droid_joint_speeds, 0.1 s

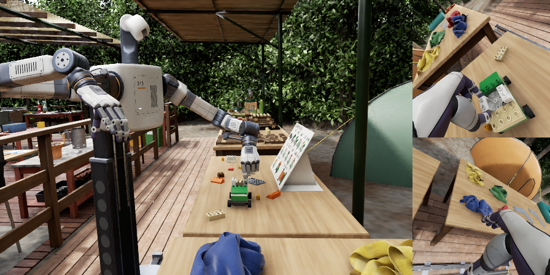R joints 83 115 -72 131 -92 61 -160, 358 -451 357, 0 0 -100, 100 0 0, 96, tips 15 -12 123, 21 106 124, 4 106 125, -13 107 122, -28 104 102. L joints 43 43 -60 96 75 -55 -30, 515 122 95, 1 -1 -100, -35 94 -1, 15, tips 15 -25 124, 16 -66 125, 6 -45 62, -10 -43 56, -22 -41 51. Torso joints 731. Base. Camera 985 -1054 468, -48 87 -15, 88 48 -4

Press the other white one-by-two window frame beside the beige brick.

[0.00, 0.00, 0.00, 0.00, 0.00, 0.00, 0.00, 0.00, 0.000, 0.000, 0.000, 0.000, 0.000, 0.000, 0.000, 0.000, 0.000, 0.000, 0.000, 0.000, 0.000, 0.000, 0.000, 0.00, 0.00, 0.00, 0.00, 0.00, 0.00, 0.00, 1.00, 0.000, 0.000, 0.000, 0.000, 0.000, 0.000, 0.000, 0.000, 0.000, 0.000, 0.000, 0.000, 0.000, 0.000, 0.000, 0.000, 0.000, 0.000, 0.00]
